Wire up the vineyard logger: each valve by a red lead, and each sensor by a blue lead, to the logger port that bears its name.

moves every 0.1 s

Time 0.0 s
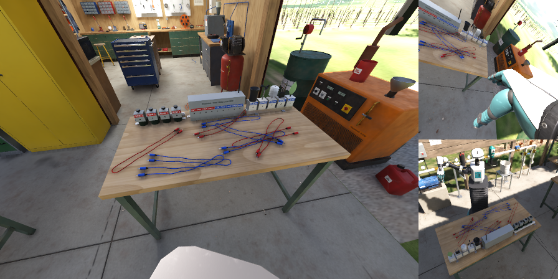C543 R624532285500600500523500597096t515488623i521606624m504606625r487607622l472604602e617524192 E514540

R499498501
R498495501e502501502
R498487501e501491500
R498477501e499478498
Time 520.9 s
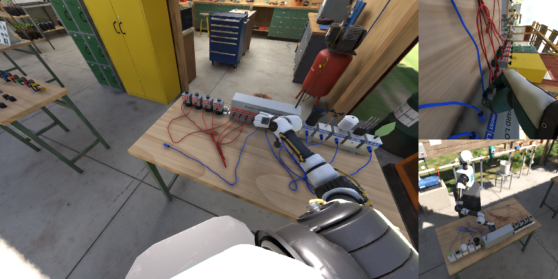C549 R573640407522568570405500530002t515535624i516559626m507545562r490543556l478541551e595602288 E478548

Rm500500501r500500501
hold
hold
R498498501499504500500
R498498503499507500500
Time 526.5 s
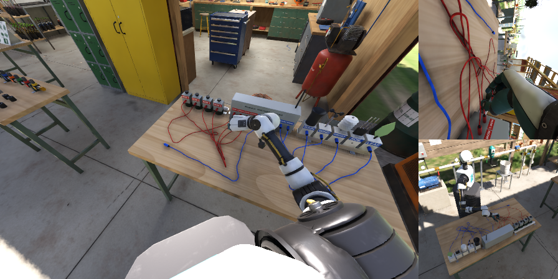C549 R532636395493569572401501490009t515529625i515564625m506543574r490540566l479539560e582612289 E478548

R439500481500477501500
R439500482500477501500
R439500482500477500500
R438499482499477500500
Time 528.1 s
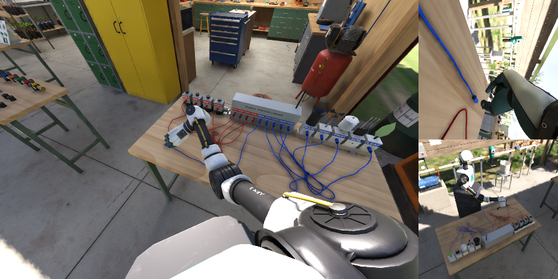C549 R451644372437570535452500412009t515529625i515564625m506543574r490540566l479539560e516610303 E478548

hold
hold
hold
R494504502
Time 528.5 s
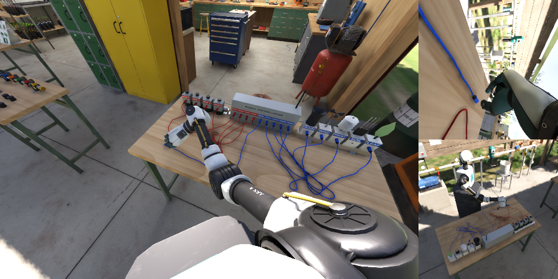C549 R450644372437570535451500413009t515529625i515564625m506543574r490540566l479539560e515610303 E478548

R489510505
R485514507
R486514507
R489514505500499500500
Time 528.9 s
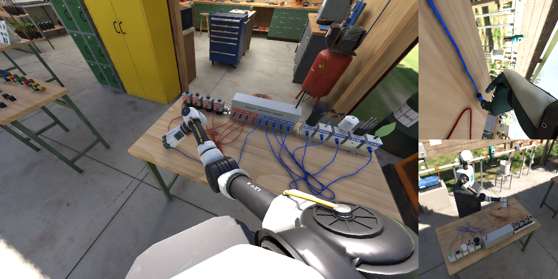C549 R445650375437570535452500413009t515529625i515564625m506543574r490540566l479539560e512605307 E478548

R494513502
R497510500
R499507499
hold
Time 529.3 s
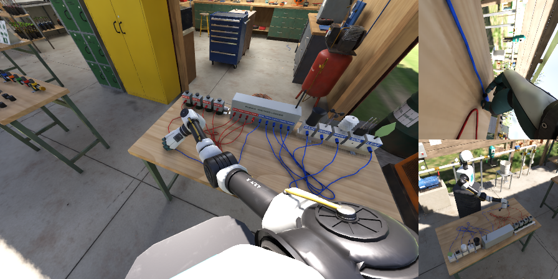C549 R444654375437570534452500412009t514530625i515564625m506543574r490540566l479539560e511601309 E478548

hold
hold
Rt501506500i501495500
hold
Rt501506500i501494500
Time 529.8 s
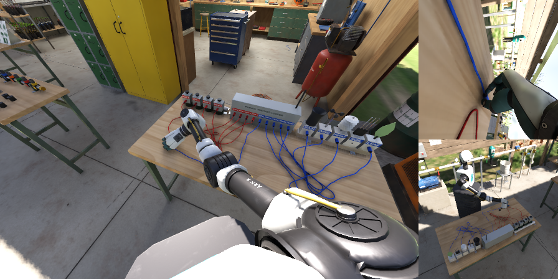C549 R444654375437570534452500412004t515534625i515562626m506543574r490540566l479539560e511601310 E478548

Rt501506500i501493500
Rt500501500i501493500
Rt501507498i501492498
Rt501513495i502487494m500500497r500500497l500500497
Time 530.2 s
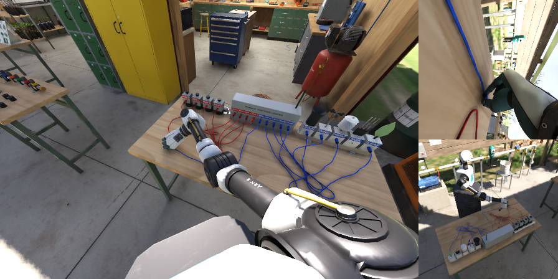C549 R444654375437570534452500412002t515535625i515560627m506543574r490540566l479539560e511601310 E478548

Rt502519493i503482492
Rt502517494m500500497r500500497
Rt501517494i503481493m500500497r500500497l501501498
Rm500500497l501501498
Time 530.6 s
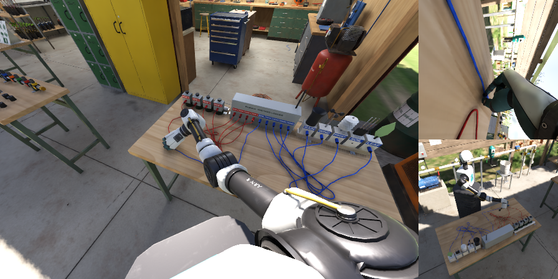C549 R444654375437570534452500412000t515537624i515560626m506544570r490540562l479540556e511601310 E478548

R501498499m500500497r500500497l501501498
R501496499t502517494m500500497r500500497l500500498
R500491499t502515495i503484495m500500497l500500498
R499484498t502510497i502489497m500500497r500501497l500500498
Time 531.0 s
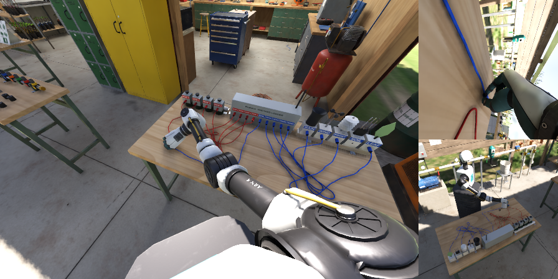C549 R444652375437570534452500412000t515536624i516559626m507544566r490540559l479540553e511602309 E478548

R499477498t501508497i501491497m500500497l500501498
R499470498m500501498
R499464499r499502499
R499469498
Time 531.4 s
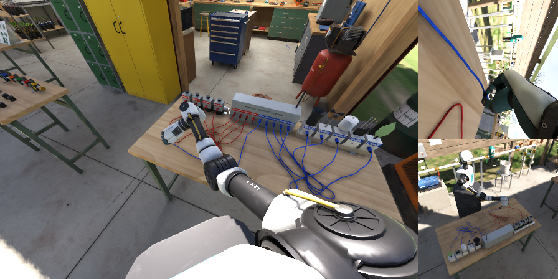C549 R444641375437570534452500412002t515535624i516559626m507545564r490542557l478541552e511603308 E478548

R500481499
hold
hold
hold
hold
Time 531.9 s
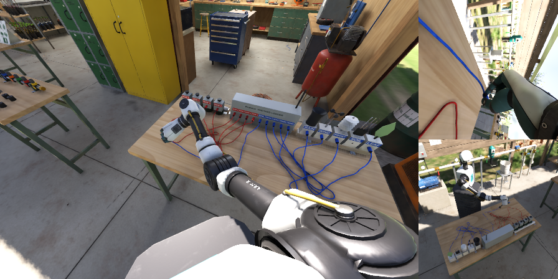C549 R444639375437570534452500412002t515535624i516559626m507545564r490543556l478541552e511603308 E478548

B499496495
B497490487
B494482478
B491475470
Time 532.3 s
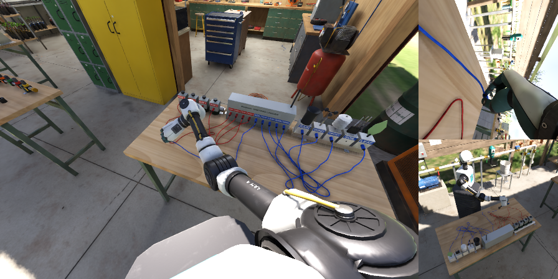C549 R445639375437570534452500412002t515535624i516559626m507545564r490543556l478541552e513603308 E478548

B488468461
B486462454
B485458449
B483455445
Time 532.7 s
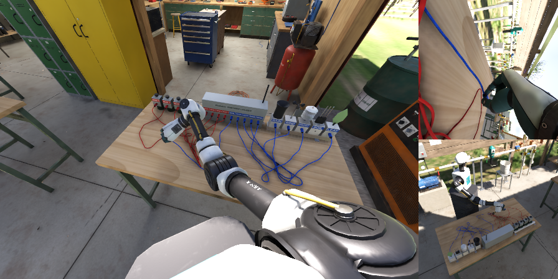C549 R445639375437570534452500412002t515535624i516559626m507545564r490543556l478541552e512603308 E478548

B482453442
R499498498 B481452440
B482452441
B482453442
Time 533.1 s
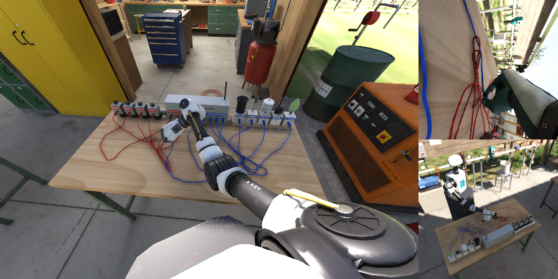C549 R445639375437570534452500412002t515535624i516559626m507545564r490543556l478541552e511603307 E478548

B484457447
B485461451
B488466459
B490472466
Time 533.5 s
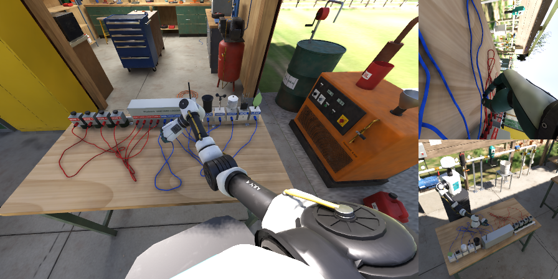C549 R444639375437570534452500412002t515535624i516559626m507545564r490543556l478541552e510603307 E478548

B493479474
B495486482
hold
hold
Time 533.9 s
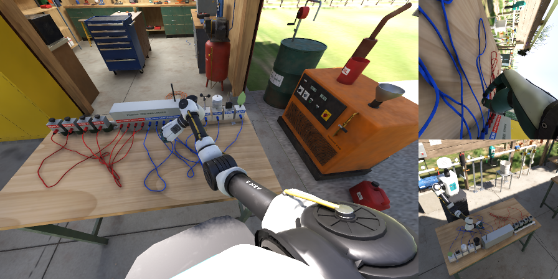C549 R443639375437570534452500412002t515535624i516559626m507545564r490543556l478541552e509603308 E478548

hold
hold
hold
hold
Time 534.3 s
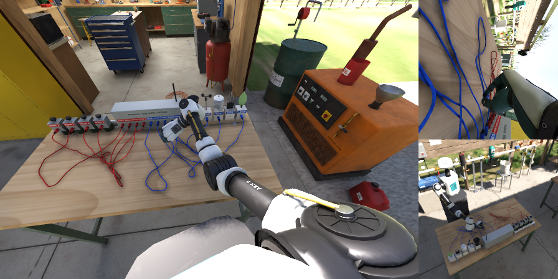C549 R445639375437570534452500412002t515535624i516559626m507545564r490543556l478541552e511603308 E478548

hold
hold
hold
hold
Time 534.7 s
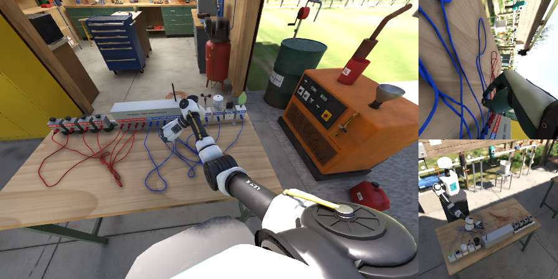C549 R444639375437570534452500412002t515535624i516559626m507545564r490543556l478541552e511603308 E478548

hold
R513498500500501500500
R529498502500502500500
R547498504500503500500
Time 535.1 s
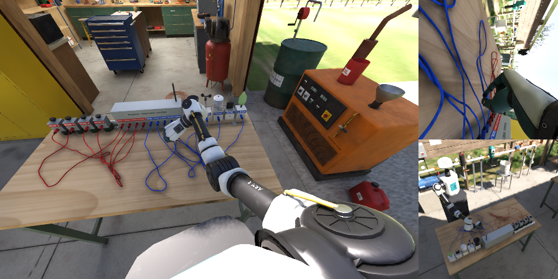C549 R449639376438570535451500413002t515535624i516559626m507545564r490543556l478541552e514605307 E478548

R557498505500503500500
R564498506500504500500t501510497i502490497
R567498507500505500500t501512497i502488496m500500499
R568497507500506500500t501510497i502490497
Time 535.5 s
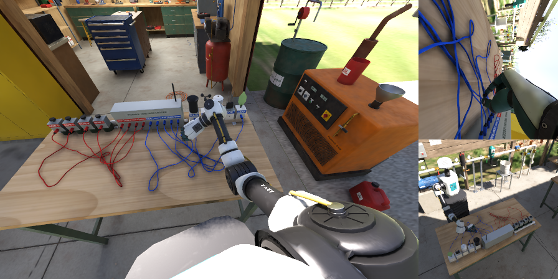C549 R472638379439570538446500416002t515535624i516559626m507545564r490543556l478541552e531611307 E478548

R568497506500507500500t500509498i501491497
R567497506500507500500
R568498506500508500500
R567498507500508500500t501509497m500500501
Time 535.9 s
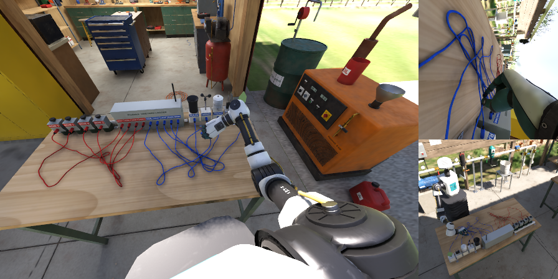C549 R498638382443570544439500421002t515535625i516559626m507545563r490543556l478541552e554612306 E478548

R568498506500509500500
R567497506500510500500
R567497506500512500500
R566497506500513500500
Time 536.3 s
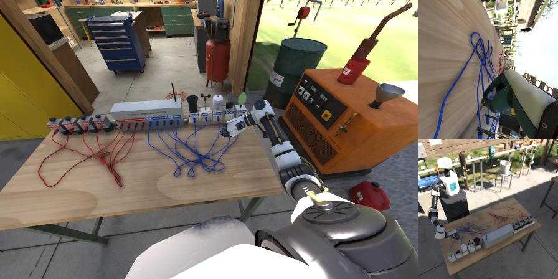C549 R524637386450570551429500430002t515535624i516559626m507545564r490543556l478541552e575606303 E478548

R565498506500515499500
R562498508500518499500
R554498510500522499500
R532500516500526500500
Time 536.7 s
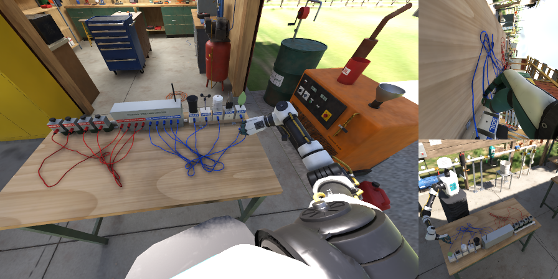C549 R548637390463571561414500448002t515535624i516559626m507545564r490543556l478541552e592597297 E478548

R506502521500527500500
R479503527500523500500t501510497i502490497
R462503532501518500500t501511497i502488496m500500499
R454502535501512500500t501513496i502486495
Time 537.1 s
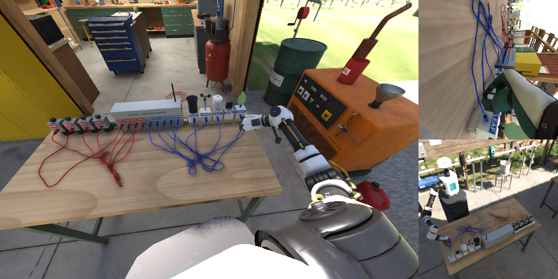C549 R546639400483571569403500477002t515536624i516559626m507545564r490543556l478541552e587603297 E478548

R457503534500508499500t501515496i502485495
R467501529500504499500t501516494i503483494l500500499
R478501522t501518494i503482494
R489499512i503482493
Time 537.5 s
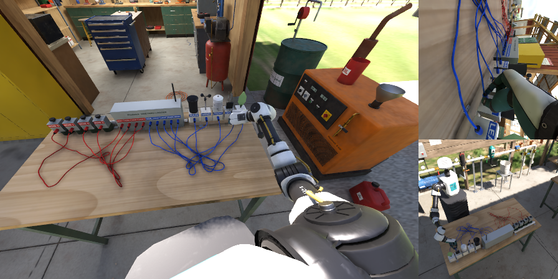C549 R534640412489571570401500484001t515536624i516559626m507545563r490543556l478542551e568608305 E478548

R495498504t501512496i502487495r500500499
Rt501508498i502491497
hold
Rr500500501l500500501
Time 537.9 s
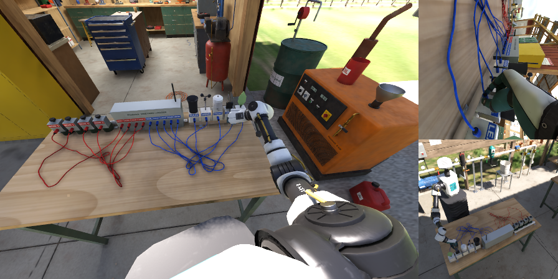C549 R533640413489571570401500484002t515535625i516559626m507545563r490543556l478541551e566607307 E478548

Rm500500501
hold
hold
R499497498
hold
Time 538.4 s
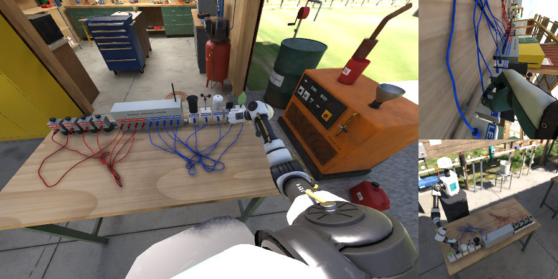C549 R533640413489571570401500484002t515535625i516559626m507545564r490543557l478541552e566607307 E478548

hold
hold
R499498501502502500500t501511497i501489497l501500500
R499498504503504501500t501514495i501486495
R499499505503504501500i502485495m500500499r500500499
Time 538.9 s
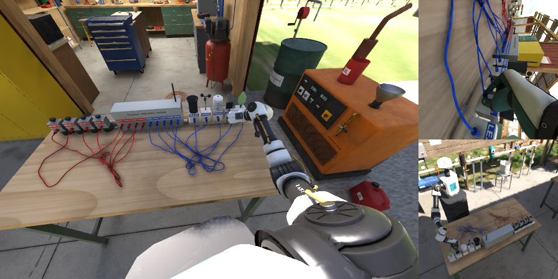C549 R532640414490569572401500487001t515536625i516559626m507545564r490543557l478542552e566608306 E478548

R499499505t501514495
R499498505l500500499
R499497505
hold
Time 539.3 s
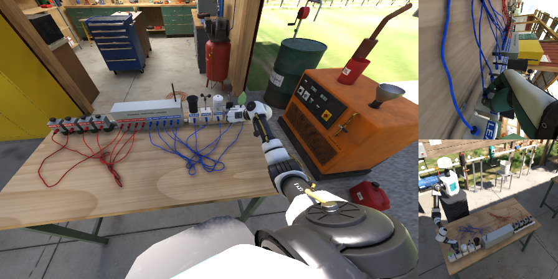C549 R532640417491568572401500488001t515536625i516559626m507545563r490543556l478541551e564607308 E478548

Rt501516494i502484494
Rt502518493i503481493
Rt502521492i503479491
Rt502524491i504476490
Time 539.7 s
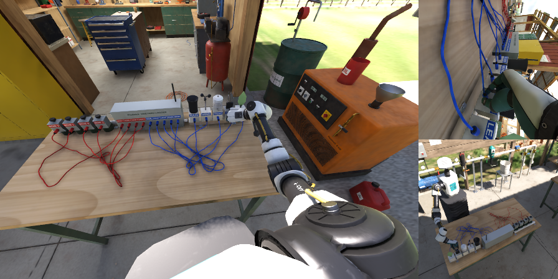C549 R532640417491568572401500488001t515536624i515559626m507545563r490543556l478541551e564607308 E478548

R500498502t503527488i505472487
R500498505t503529487
R499498507i504471486
R499498509
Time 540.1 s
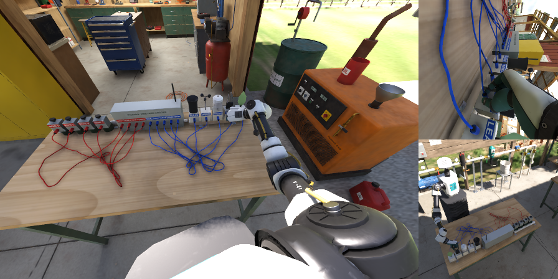C549 R532640419491569572401500488000t515537624i516559626m507545563r490543556l478541551e563606310 E478548

R499498508t503528488
hold
hold
hold
R501498505
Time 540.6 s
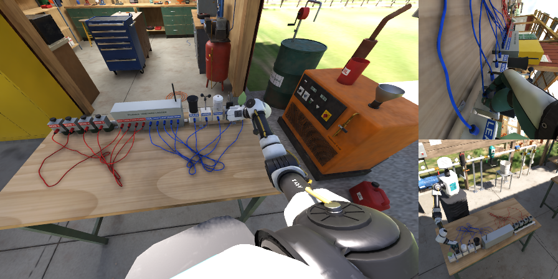C549 R532640420490569572401499487000t516537624i516559626m507545563r490543556l478541551e562605311 E478548

R501498507
hold
hold
R500499502501501499500
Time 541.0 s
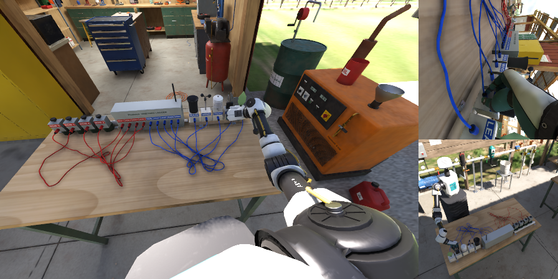C549 R532640421490569572401499487000t516537624i516559626m507545563r490543556l478541551e561604313 E478548

R500499498
R500499497
R500498497t502522492i504478491
Rt501508498i501492498
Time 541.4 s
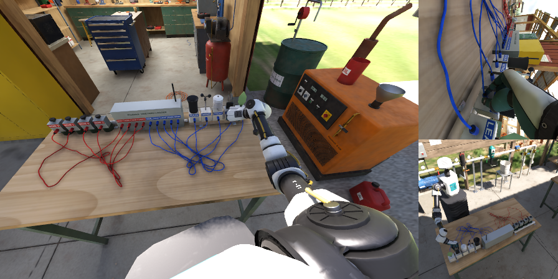C549 R532640419491568572401500488000t515537625i516559626m507545563r490543556l478541551e562606310 E478548

Rt501499500i500501500
Rt500497500i499503500
Rt501495499i500504499
Rt500494499i499504499m500498503r500500503l501499504
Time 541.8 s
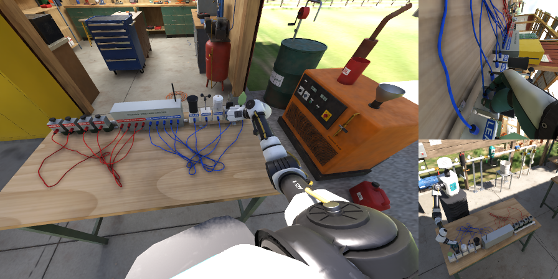C549 R532640419491568572401500488005t515534625i515563626m507545563r490543556l478541551e562606310 E478548

Rm500497505r500499504l500499503
Rt500498500i500501500m500500506r500498507l501498506
R499497497i500499500m500500504r500499504l500499503
R500490491r500501503
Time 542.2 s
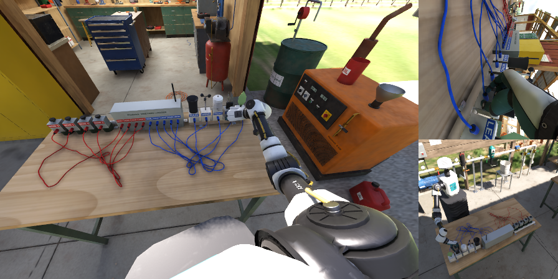C549 R532640419491568573401500488010t515529624i515565625m507543569r490541562l478539556e562606309 E478548

R502482483t500493500i500506500m499500502r500500502l500500502
R504475470t500487500i500512500m499500502r500500502
R505472459m500500502
R505471452m500500502r500499501l501500502
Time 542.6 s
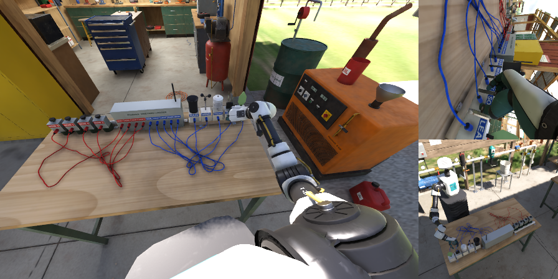C549 R534633409492568573401501488025t515519624i515575625m506543571r490541564l478539558e573609301 E478548

R505472452m500501503r500499501
R504476458
R502481467r500500501
R500488481
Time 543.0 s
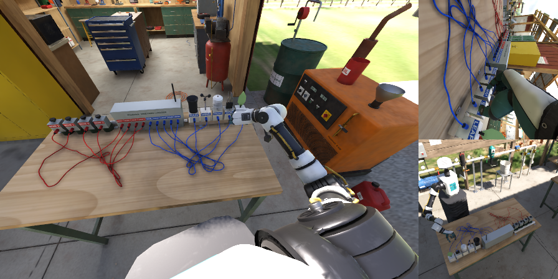C549 R536624394492568573401500488029t515517624i515577625m506544574r490540566l479539560e591604291 E478548

R499495492
hold
hold
hold
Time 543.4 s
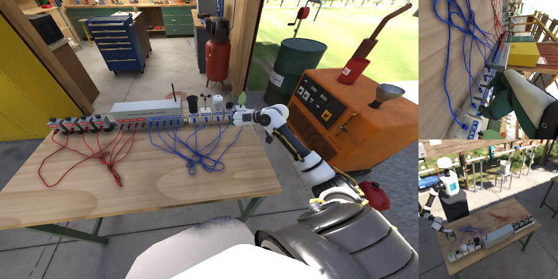C549 R536623391492568573401500488029t515517624i515577625m506544574r490540566l479539560e593603289 E478548

hold
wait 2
R500499500
hold
hold
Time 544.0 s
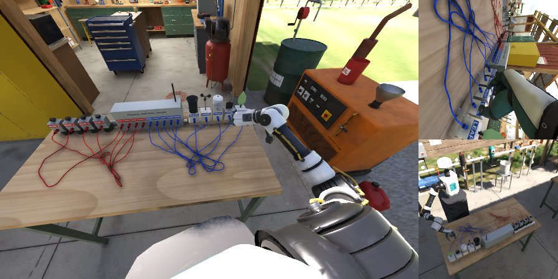C549 R536623392491568573401500488029t515517624i515577625m506544574r490540566l479539560e593603290 E478548

R499498499
hold
hold
hold
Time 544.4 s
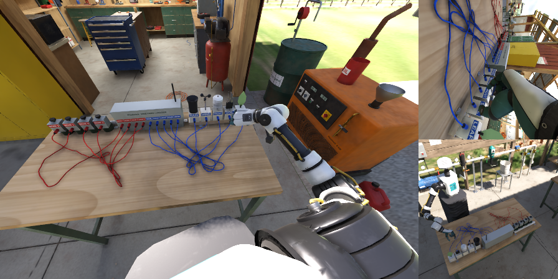C549 R536623392491568573401500488029t515517624i515577625m506544574r490540566l479539560e594602290 E478548

hold
hold
hold
hold
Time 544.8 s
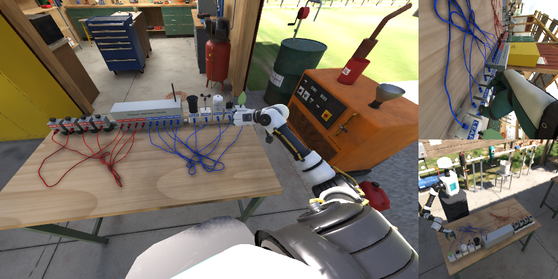C549 R536623392491568573401500488029t515517624i515577625m506544574r490540566l479539560e594602290 E478548

done
